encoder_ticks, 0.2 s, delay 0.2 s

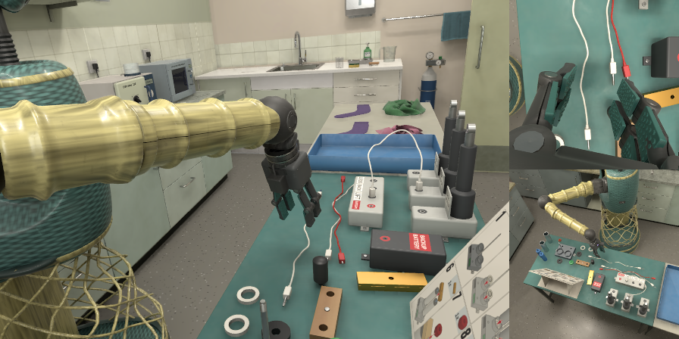R joints 120 61 59 118 99 61 4, 689 -258 140, 21 24 -95, 75 -66 0, 54. Torso joints 519. Camera 571 -953 519, 4 93 -36, 99 -8 -9
3410,2746,2715,3391,3172,2741,2090,54,519

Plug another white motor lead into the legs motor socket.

3433,2720,2686,3363,3216,2891,1950,54,519
